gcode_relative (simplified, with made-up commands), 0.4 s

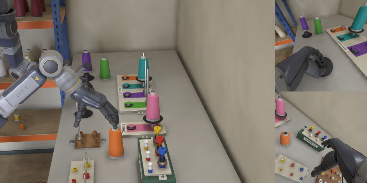R 478 -405 1087, 0 0 -100, 100 -1 0, 96, tips 15 -12 123, 21 106 124, 4 106 125, -13 107 122, -28 104 102. L 439 277 864, 50 -1 -87, 0 -100 1, 25, tips 15 -27 124, 24 -67 125, 6 -68 124, -10 -40 62, -21 -39 56. Base. Camera 530 -1515 1693, 6 91 -41, 100 -8 -1

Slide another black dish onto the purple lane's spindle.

T2 G91 G1 X1.0 Y0.7 Z11.6 A0.0 B0.0 C0.0 S10.2
T2 M100 (thumb) -0.1 2.9 1.0
T2 M100 (index) 0.3 -2.2 1.6
T2 M100 (middle) 0.0 -1.7 0.4
T2 M100 (ring) 0.1 -0.9 -3.5
T2 M100 (little) -0.6 -0.6 -2.9
